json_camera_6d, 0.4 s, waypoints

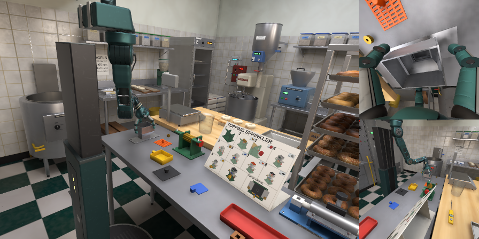R -265 58 1471, 5 90 43, -100 2 8, 135, tips 0 -76 152, 66 38 153, -66 38 153. Base. Camera 634, 6 -95 -32
{"arm": {"position": [-0.265, 0.058, 1.471], "rotation": [-0.065, 0.433, -0.899, -0.996, 0.021, 0.082], "gripper": 0.135, "thumb": [0.000, -0.076, 0.152], "index": [0.066, 0.038, 0.153], "middle": [-0.066, 0.038, 0.153]}, "base": [0.000, 0.000, 0.000]}

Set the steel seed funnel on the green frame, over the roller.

{"arm": {"position": [-0.265, 0.058, 1.471], "rotation": [-0.065, 0.435, -0.898, -0.996, 0.028, 0.085], "gripper": 0.124, "thumb": [0.000, -0.067, 0.152], "index": [0.059, 0.034, 0.153], "middle": [-0.059, 0.034, 0.153]}, "base": [0.000, 0.000, 0.000]}
